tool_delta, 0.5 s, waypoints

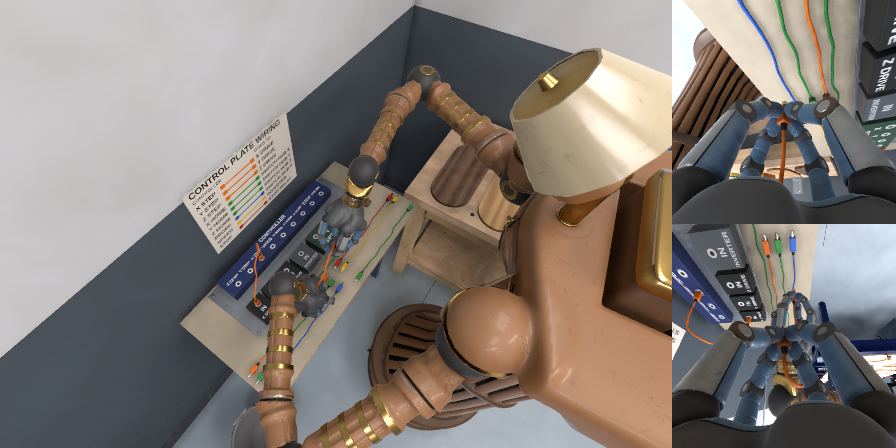R -18 928 500, -30 89 -35, 12 -33 -94, 9, tips 0 -14 178, 15 0 178, 1 15 178, -14 0 177. L -65 1121 401, 31 93 19, -93 26 27, 9, tips 0 14 178, 14 -1 178, -1 -15 178, -15 1 177. Base. Camera 1221, -1 84 54, 100 1 0

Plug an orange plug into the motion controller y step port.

R491470514513498519491t500529479i459500465m500457465r540500467 L486491388500500500491t500471478i459503465m502540467r540497468 B500500500
